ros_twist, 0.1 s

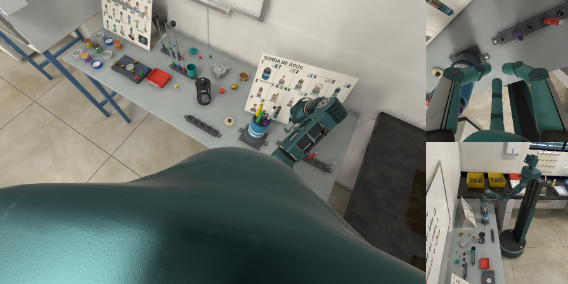R 519 -217 1007, -1 0 -100, -94 -33 1, 22, tips 0 -19 152, 16 9 152, -17 10 152. Base. Head 15 67. Camera 87 15 1688, 38 10 -92, 25 -97 0

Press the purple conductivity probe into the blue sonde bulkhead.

twist: {linear: {x: -0.020, y: -0.147, z: -0.157}, angular: {x: -0.07, y: 0.05, z: 0.06}}
gripper: {position: 0.022}
thumb: {thumb_x: 0.000, thumb_y: 0.000, thumb_z: 0.000}
index: {index_x: 0.000, index_y: 0.000, index_z: 0.000}
middle: {middle_x: 0.000, middle_y: 0.000, middle_z: 0.000}
cmd_vel: {linear: {x: 0.000, y: 0.000}, angular: {z: 0.00}}
head: {pan: 0.00, tilt: 0.00}
